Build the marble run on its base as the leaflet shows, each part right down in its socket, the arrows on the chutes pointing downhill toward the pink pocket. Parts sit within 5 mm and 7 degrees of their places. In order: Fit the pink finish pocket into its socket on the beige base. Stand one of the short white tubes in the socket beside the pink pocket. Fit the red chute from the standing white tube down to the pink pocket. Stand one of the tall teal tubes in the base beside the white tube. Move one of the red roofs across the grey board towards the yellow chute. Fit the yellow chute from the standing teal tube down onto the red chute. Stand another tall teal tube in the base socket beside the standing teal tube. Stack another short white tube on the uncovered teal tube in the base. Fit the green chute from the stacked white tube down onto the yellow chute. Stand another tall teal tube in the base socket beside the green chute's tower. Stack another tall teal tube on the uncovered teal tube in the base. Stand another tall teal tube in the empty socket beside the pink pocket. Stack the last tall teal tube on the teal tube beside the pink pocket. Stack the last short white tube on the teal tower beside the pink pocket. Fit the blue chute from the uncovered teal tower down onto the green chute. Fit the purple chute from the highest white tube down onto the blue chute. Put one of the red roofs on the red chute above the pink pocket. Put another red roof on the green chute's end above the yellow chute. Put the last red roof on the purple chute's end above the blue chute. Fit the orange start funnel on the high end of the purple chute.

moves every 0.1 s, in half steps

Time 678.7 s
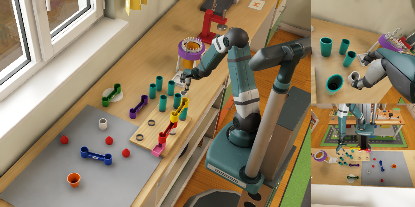C544 R559869663481598497483500599066t516506624i521587625m504588626e596743594

R500532500
R500548500i500495500m500495500
R500554500t499505500i500495500m500495500
R500552500i500495500m500495500
R500544500t500504500i500495500m500495500
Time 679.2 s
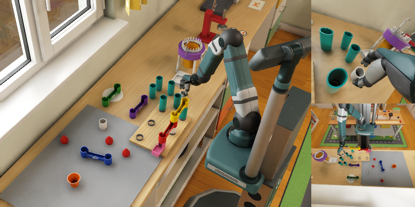C544 R559881663481598497483500599052t515513624i521580625m504580626e592750602

R500530500t500504500i500495500m500494500
R502518500t500504500i500495500m500494500
R502508500t500504500i500495500m500494500
R500502500t500504500i500495500m500494500
Rt500504500i500495500m500494500
